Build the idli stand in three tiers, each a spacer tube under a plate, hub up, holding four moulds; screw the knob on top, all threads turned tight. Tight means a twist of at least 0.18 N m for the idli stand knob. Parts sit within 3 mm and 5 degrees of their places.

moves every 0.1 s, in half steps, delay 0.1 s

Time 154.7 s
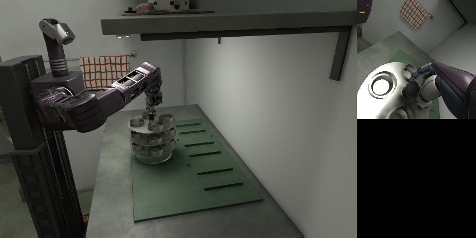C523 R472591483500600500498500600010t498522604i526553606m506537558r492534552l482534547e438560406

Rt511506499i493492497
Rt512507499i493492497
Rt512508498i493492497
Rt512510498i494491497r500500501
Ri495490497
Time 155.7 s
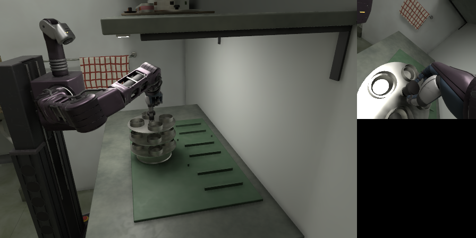C523 R472591482500600500498500600022t512514605i512560606m506537559r492534553l482534547e438560406

Rt488502500i512498500
Rt485506500i515494500
Rt489508499i511493499
Rt496509499i503492499
Rt504511499i496490498
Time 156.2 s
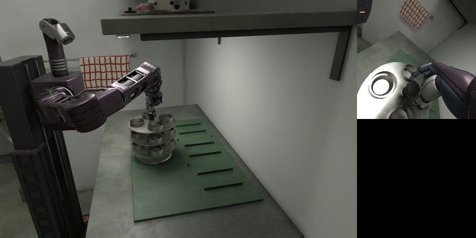C523 R472591482500600500498500600016t497519605i529555605m506537559r492534553l482534547e438560406

Rt507511500i493489498
Rt509507500
Ri495492498
Rt510506499i495492497
Rt510506499i493493497
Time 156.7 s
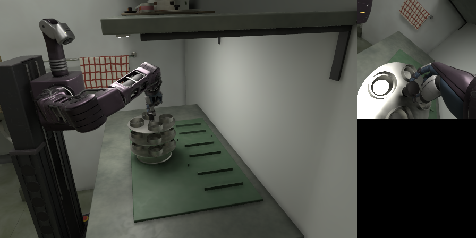C523 R472590483500600500498500600011t499522604i526553606m506537559r492534553l482534547e438560406

Rt511507499i493493497
Rt511508499i492492497
Rt511509498i493492497
Rt510510498i494491497
Rt509511497
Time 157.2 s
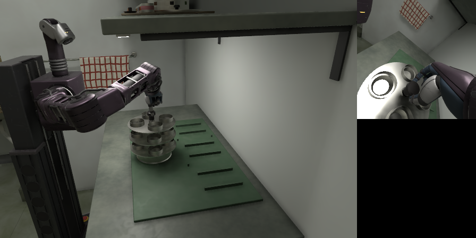C523 R472591483500600500498500600018t507517605i516557606m506537559r492534553l482534547e438560406

Rt504500500i498501500
Rt502497500i499504500
Rt501496500i500505500
R499500503t497497500i504503500
Rt490500500i509500500
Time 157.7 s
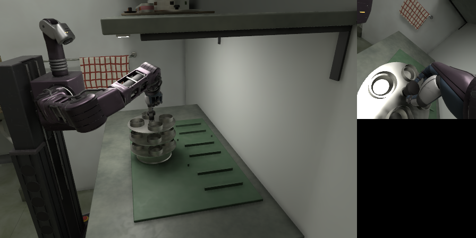C523 R472591482500600500498500600024t512513605i513561605m506537559r492534553l482534547e438560406

Rt485504500i514495500
Rt486507500i513493500
Rt493509500i507492500
Rt501511500i499491499
Rt507512499i494489497
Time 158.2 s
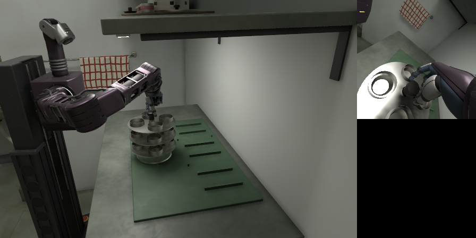C523 R472591482500600500498500600014t496520605i529554606m506537559r492534553l482534547e438560406

Rt510508500i494490498
hold
Rt510506500i494492498
Rt510506499i493492496
Rt510506499i492492497
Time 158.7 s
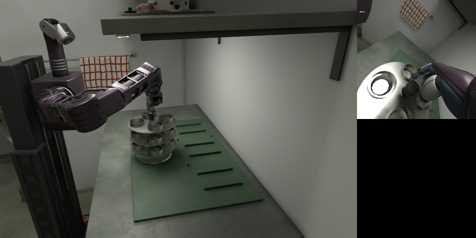C523 R472591483499600500498500600012t500522605i526554606m506537559r492534553l482534547e438560407

Rt511507498i492492496
Rt511508498i493491497
Rt511509498i494491497
Rt510510498i496490497
Rt505500500i496500500
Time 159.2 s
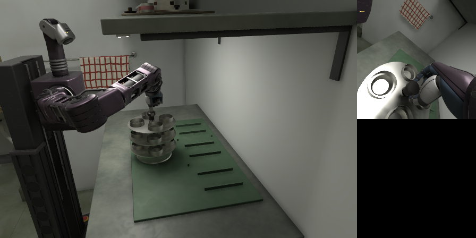C523 R472591483499600500498500600018t508517605i515557606m506537559r492534553l482534547e438560407

Rt503498500i498502500
Rt502496500i500504500
Rt499497500i502503500
Rt493499500i507501500
Rt487503500i512497500
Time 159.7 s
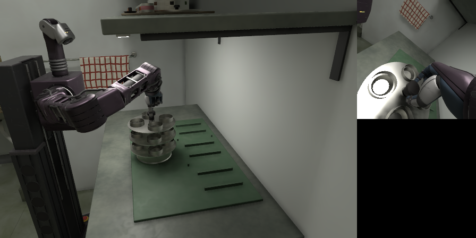C523 R472591482500600500498500600024t511513605i514561606m506537559r492534553l482534547e438560406

Rt485506500i514494500
Rt490508500i510493500
Rt498509500i502492499
Rt506512500i496489498
Rt508512499i493489497
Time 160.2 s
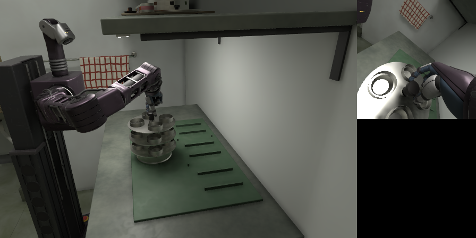C523 R472591483500600500498500600012t497521605i528553605m506537559r492534553l482534547e438560406

Rt509507500i494491498
hold
Rt510506499i494492497
Rt510506499i493492497
Rt511507498i492492496
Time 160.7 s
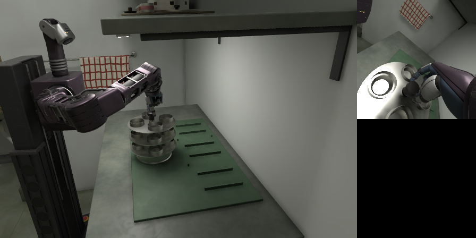C523 R472591483499600500498500600012t500521605i524554606m506537559r492534553l482534547e438560407

Rt511508498i493492497
Rt511509498i494491497
Rt510510498i495491497
Rt509511498
Rt504500500i498501500
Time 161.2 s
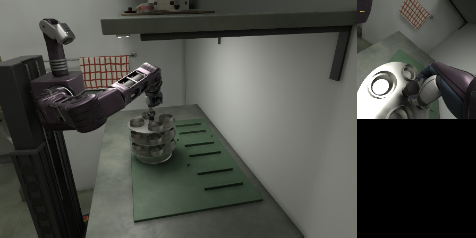C523 R472591483500600500498500600019t510516605i514557605m506537559r492534553l482534547e438560406

Rt501497500i499504500
Rt500496499i501504500
Rt496498500i505503500
Rt490501500i511499500
Rt485505500i514495500
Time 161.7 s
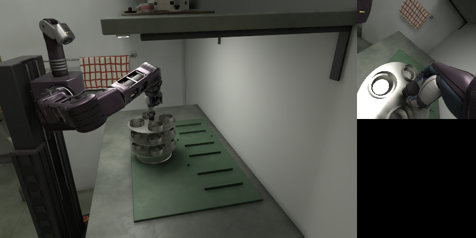C523 R472591483500600500498500600025t510513605i515561605m506537559r492534553l482534547e438560406

Rt486507500i512493500
Rt494509500i505492500
Rt503511500i498490499
Rt508512499i493489497
Rt510508500
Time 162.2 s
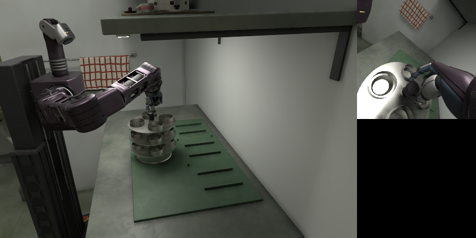C523 R472591483500600500498500600010t497523605i528552606m506537559r492534553l482534547e438560406

Rt509506500
Rt509506499i494492497
Rt510506499i494492497
Rt510507499i493492497
Rt511508499i493492497
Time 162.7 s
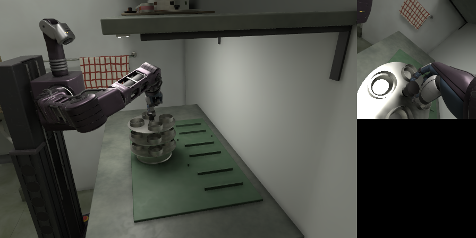C523 R472591483500600500498500600014t502520605i523555606m506537559r492534553l482534547e438560407

Rt511509498i493491497
Rt511510498i494491497
Ri496490497
Rt504500500i497500500
Rt502497499i498503500
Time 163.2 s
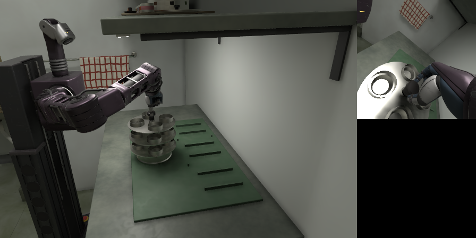C523 R472591482500600500498500600018t511517605i513557605m506537559r492534553l482534547e438560407

Rt501496499i499504500
Rt498497500i502503500
Rt492500500i509501500
Rt486504500i514497500
Rt485507500i514494500
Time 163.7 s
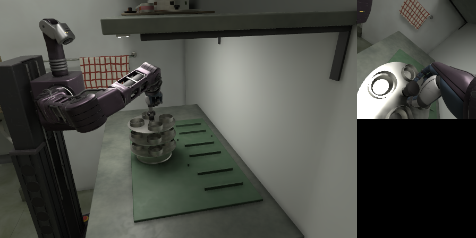C523 R472591482500600500498500600024t507513605i518561606m506537559r492534553l482534547e438560406

Rt491508500i508492499
Rt500510500i501491499
Rt507512500i495489498
Rt508511499i493489497
Rt509507500i494491498
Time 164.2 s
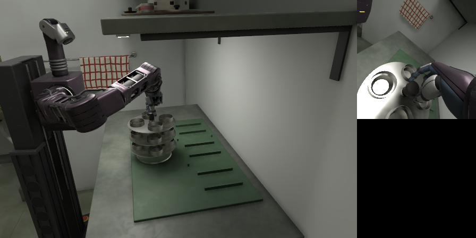C523 R472591483500600500498500600010t498523605i527552605m506537559r492534553l482534547e438560406

Rt509506500
Rt510506499i494492497
Rt511506499i493492497
Rt512507499i492493497
Rt512508498i492492497
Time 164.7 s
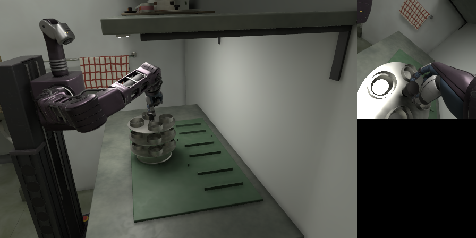C523 R472591483499600500498500600014t501520604i523554606m506537559r492534553l482534547e438560407

Rt511509498i493491497
Rt510510498i495490497
Rt508511498i497490497
Rt504499500i498502500
Rt502496500i499505500
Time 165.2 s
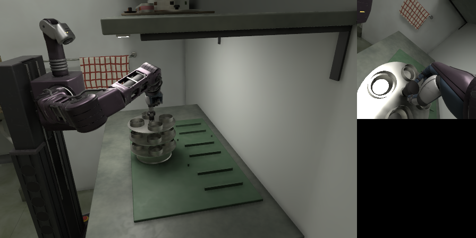C523 R472591483500600500498500600019t511516605i512557605m506537559r492534553l482534547e438560407

Rt500496500i501504500
Rt494498500i506502500
Rt488502500i512498500
R499500503t485506500i515495500
Rt489508500i511493500
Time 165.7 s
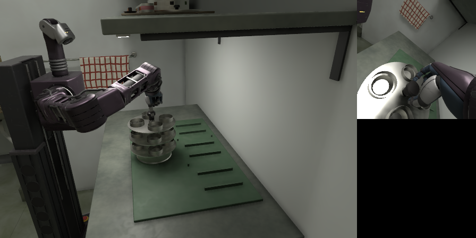C523 R472591482500600500498500600023t504514605i521560606m506537559r492534553l482534547e438560406

Rt497509499i504492499
Rt504511499i496490498
Rt508512499i494488497
Rt509507500i494491498
hold
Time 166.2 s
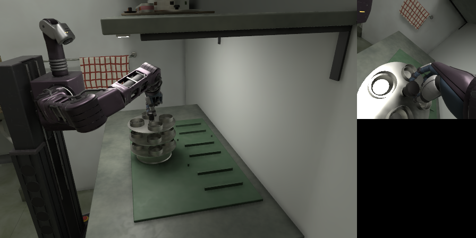C523 R472591483500600500498500600009t498523604i527552605m506537559r492534553l482534547e438560407

Rt509506500i493492498
Rt510506499i493492497
Rt511507499i493492497
Rt511508498i493492496
Rt511509498i493492497
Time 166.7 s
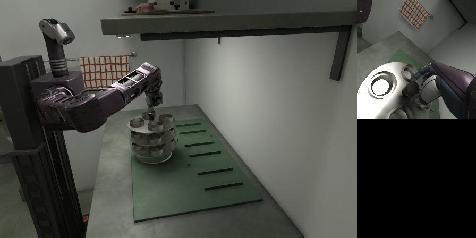C523 R472591483500600500498500600015t503519605i521555606m506537559r492534553l482534547e438560407

Rt511510498i494491497
hold
Rt504500500i497501500
Rt502497499i498504500
Rt501496499i499505500
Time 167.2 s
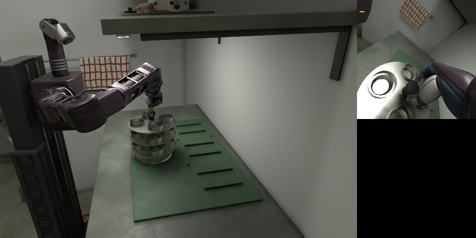C523 R472591483500600500498500600020t511516605i513558606m506537559r492534553l482534547e438560407

Rt497498500i504503500
Rt490500500i510500500
Rt485504500i514495500
Rt486507500i513493500
Rt493508500i507492499
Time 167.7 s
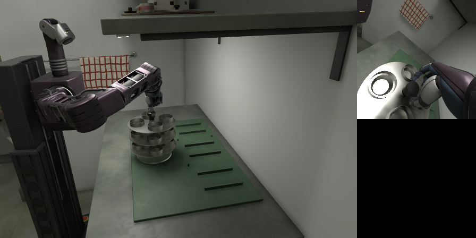C523 R472591483500600500498500600021t500515604i524559606m506537559r492534553l482534547e438560406

Rt502510500i500491499
Rt507512500i494489498
Rt510508500
Ri494491498
Rt509506499i494492497
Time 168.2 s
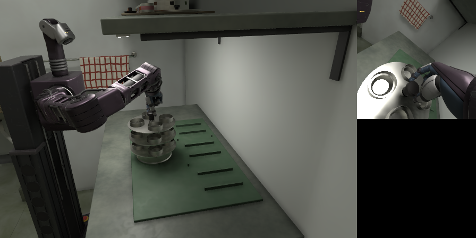C523 R472591483500600500498500600010t498523605i527553606m506537559r492534553l482534547e438560407

Rt510506499i493492497
Rt511507499i493492497
Rt511507499i493492497
Rt511508499i493492497
Rt511509498i494491497
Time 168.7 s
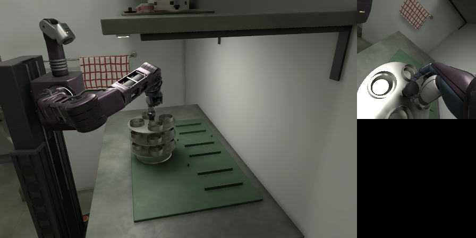C523 R472591483499600500497500600016t504518605i520556606m506537559r492534553l482534547e438560407

Rt510510498i495490497
Rt505500500i496500500
Rt503498500i498502500
Rt502496500i499505500
Rt500497499i502503499
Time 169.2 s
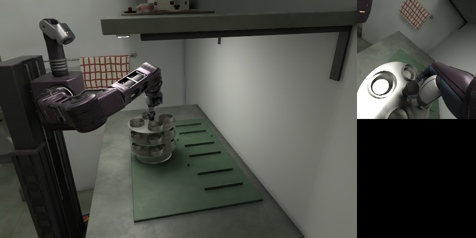C523 R472591483500600500498500600021t511515605i512559606m506537559r492534553l482534547e438560407

Rt493499500i507501500
Rt487503500i513497500
Rt485506500i514494500
Rt490508500i510493500
Rt498509500i502492499
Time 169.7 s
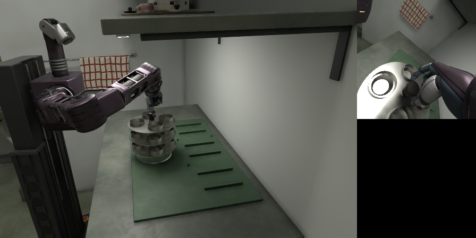C523 R472591483500600500498500600019t498516605i526557606m506537559r492534553l482534547e438560406

Rt506511500i496489498
Rt508512499i493489497
Rt509507500i494491498
Ri494492498
Rt510506499i494492497
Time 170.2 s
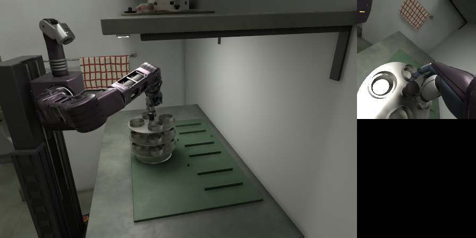C523 R472591483500600500498500600010t499523605i526553606m506537559r492534553l482534547e438560407

Rt510506499i493492497
Rt511507499i493492497
Rt511508498i493492497
Rt511509498i494491497
Rt511510498i495491497
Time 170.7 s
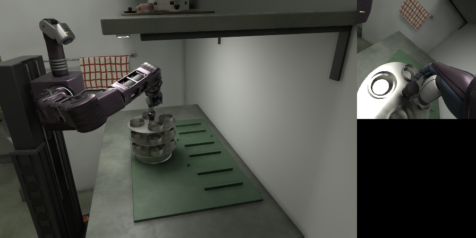C523 R472591483500600500497500600017t506518605i518556606m506537559r492534553l482534547e438560407

hold
Rt503500500i497502500
Rt501497500i498505500
Rt500496500i499505500
Rt496498500i505502500
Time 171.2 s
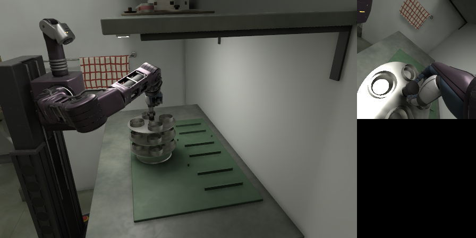C523 R472591482500600500498500600022t511514605i512560606m506537559r492534553l482534547e438560407

R499500503t489501500i511499500
Rt485505500i515495500
Rt487507499i513494499
Rt495509499i505492499
Rt503511499i497490498
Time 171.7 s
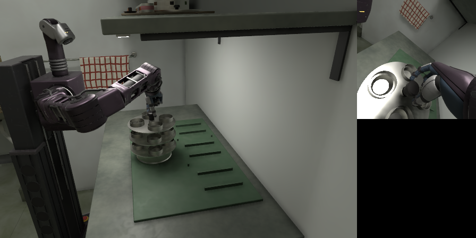C523 R472591483500600500498500600017t496518605i529556605m506537559r492534553l482534547e438560407

Rt508512500i493488498
Rt509507500
Rt509506500i495491498
Rt509506500i494492498
Rt510506499i493492497
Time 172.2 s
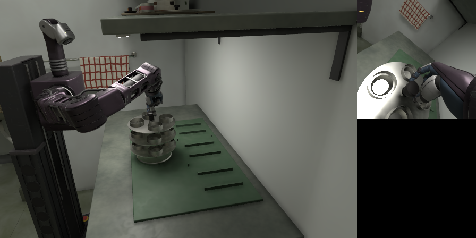C523 R472591483500600500498500600011t499522604i526553606m506537559r492534553l482534547e438560407

Rt511506499i493492497
Rt512507499i493492497
Rt512508498i493491497
Rt511509498i494491497
Rt510511498i496490497
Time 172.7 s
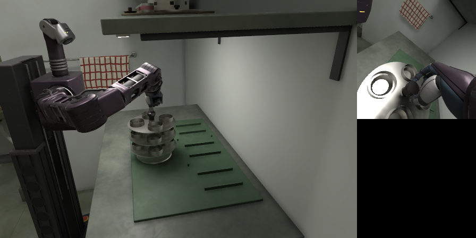C523 R472591483499600500498500600017t507517605i517557606m506537559r492534553l482534547e438560407

Rt505500500i497500500
Rt503497500i498503500
Rt502496500i499504500
Rt498497500i502503500
Rt492500500i509501500
